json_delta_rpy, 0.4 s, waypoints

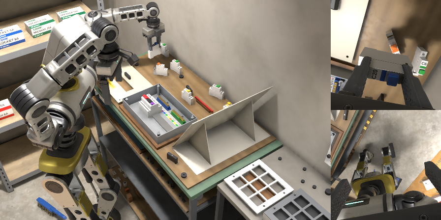R 297 -167 533, 0 0 -100, 0 -100 0, 110. L 244 625 205, 0 1 -100, 62 78 0, 44. Base. Camera 664 -1083 1281, -16 74 -66, 98 19 -3

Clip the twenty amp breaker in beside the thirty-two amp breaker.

{"right": {"position": {"x": 0.0, "y": -0.1, "z": 0.0}}, "left": {"position": {"x": 18.8, "y": -79.2, "z": 0.0}, "rotation": {"roll": -0.3, "pitch": 0.2, "yaw": -42.7}, "grip": 0.31}}
